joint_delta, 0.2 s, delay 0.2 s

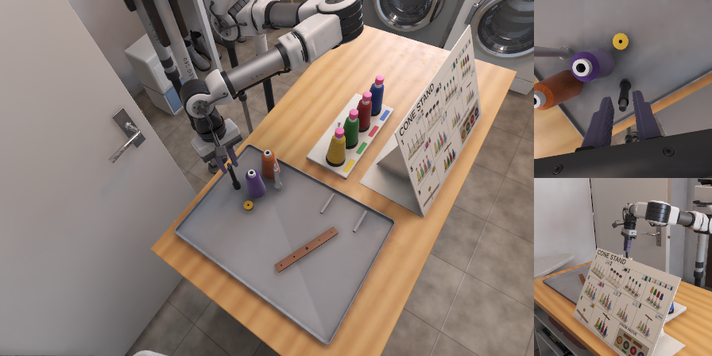R joints -21 106 88 126 85 85 -103, 557 -267 127, 17 0 -98, -4 -100 0, 24. Torso joints 682. Base. Camera 1020 -397 820, -45 23 -86, 60 79 -11

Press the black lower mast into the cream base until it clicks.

R507483539507537480488476 B500500500
